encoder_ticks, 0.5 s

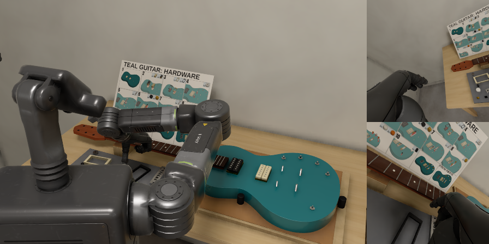R joints 101 23 -96 107 61 -104 118, 492 -83 78, 0 -1 -100, 81 -59 0, 71, tips 15 -12 123, 16 105 124, 7 44 74, -10 40 66, -22 39 59. L joints 137 51 -67 95 95 -115 46, 389 271 459, 1 -1 -100, -100 0 -1, 96, tips 15 12 123, 21 -106 124, 4 -106 125, -13 -107 122, -28 -104 102. Torso joints 232. Base. Camera -529 -264 817, 86 2 -51, 1 -100 -2
3194,2306,954,3269,2742,870,3392,71,15,-12,123,16,105,124,7,44,74,-10,40,66,-22,39,59,3603,2629,1285,3130,3132,738,2571,96,15,12,123,21,-106,124,4,-106,125,-13,-107,122,-28,-104,102,232,0,0,2048

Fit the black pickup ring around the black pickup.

3169,2283,881,3249,2710,930,3442,71,16,-12,123,16,105,124,7,44,74,-10,40,66,-21,39,60,3601,2631,1285,3132,3132,739,2572,96,15,12,123,21,-106,124,4,-106,125,-13,-107,122,-28,-104,102,233,0,0,2048
